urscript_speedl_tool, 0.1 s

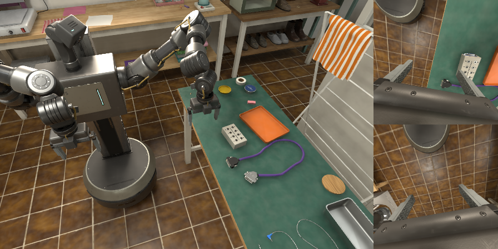R -386 648 451, 0 100 0, 96 0 29, 110. L 71 699 660, 0 100 0, 96 0 29, 110. Camera 859, 0 74 67, 100 0 0

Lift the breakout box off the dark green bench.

speedl(in_tool([-0.002, 0.006, 0.080, 0.00, 0.00, 0.00]), a=5) # right
rq_move(0) # right
speedl(in_tool([0.001, 0.002, 0.083, 0.00, 0.00, 0.00]), a=5) # left
rq_move(0) # left
